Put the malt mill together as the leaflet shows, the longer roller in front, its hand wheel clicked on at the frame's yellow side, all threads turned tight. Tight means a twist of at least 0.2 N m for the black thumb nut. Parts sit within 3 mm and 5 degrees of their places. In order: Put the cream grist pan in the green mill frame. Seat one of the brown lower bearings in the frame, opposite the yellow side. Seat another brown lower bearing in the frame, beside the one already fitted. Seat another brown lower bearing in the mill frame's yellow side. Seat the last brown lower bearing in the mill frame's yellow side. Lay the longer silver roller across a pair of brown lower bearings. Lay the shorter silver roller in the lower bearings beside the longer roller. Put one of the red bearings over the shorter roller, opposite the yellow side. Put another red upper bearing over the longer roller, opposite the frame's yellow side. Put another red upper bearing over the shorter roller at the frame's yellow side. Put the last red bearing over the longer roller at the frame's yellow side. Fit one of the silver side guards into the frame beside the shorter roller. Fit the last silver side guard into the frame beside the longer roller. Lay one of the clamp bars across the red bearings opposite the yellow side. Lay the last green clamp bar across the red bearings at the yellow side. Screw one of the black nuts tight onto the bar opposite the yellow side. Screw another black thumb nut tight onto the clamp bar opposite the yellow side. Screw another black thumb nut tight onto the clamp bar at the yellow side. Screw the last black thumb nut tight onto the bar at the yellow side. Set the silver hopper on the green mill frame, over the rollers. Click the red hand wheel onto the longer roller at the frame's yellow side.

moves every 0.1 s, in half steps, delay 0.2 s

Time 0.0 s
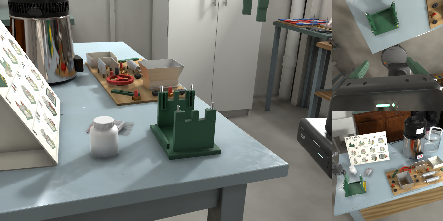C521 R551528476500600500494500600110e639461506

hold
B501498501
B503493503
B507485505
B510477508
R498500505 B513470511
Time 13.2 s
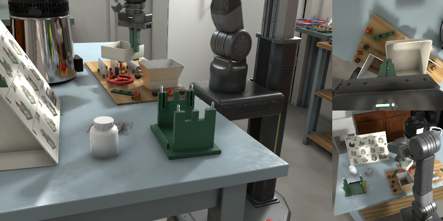C521 R477571568500600501414499550002e549462598

R550488405499474498500
R550490405499474498500
R551490403498474501500
R551490403498474501500
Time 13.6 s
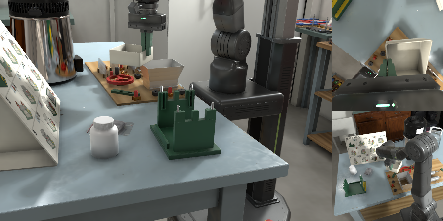C521 R487568548500600501405499532002e551462595

R550488405499476498500
R550488405499476498500
R549490404500476500500
R550490405500476500500
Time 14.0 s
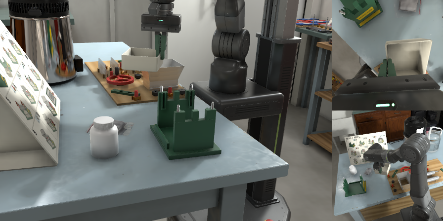C521 R498566527500600501401500514002e552463588

R550488405497476499500
R550488405497478499500
R550490405499480498500
R550490405500480500500
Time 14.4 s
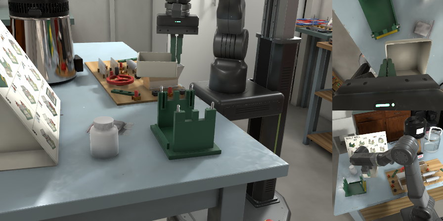C521 R509564506500600501400500496002e553466578

R549492408498480501500
R545496417497482499500
R539502430499486498500
R525512454498492501500
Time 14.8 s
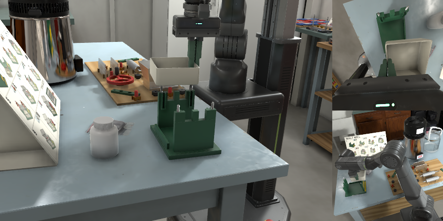C521 R520562485499600501402500480002e555471565

R513518479498496501500
R504510495
hold
hold
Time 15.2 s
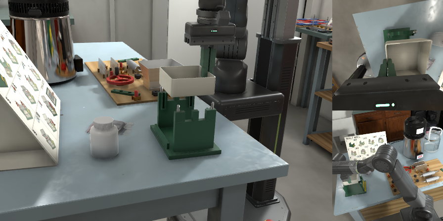C521 R526565474500600500404500473002e556475556

hold
hold
R498498505
hold
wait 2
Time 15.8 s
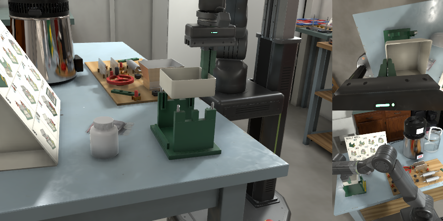C521 R526565474500600500404500473002e556475556

R501512502
R500528500499500503500
R500548500
R501564502
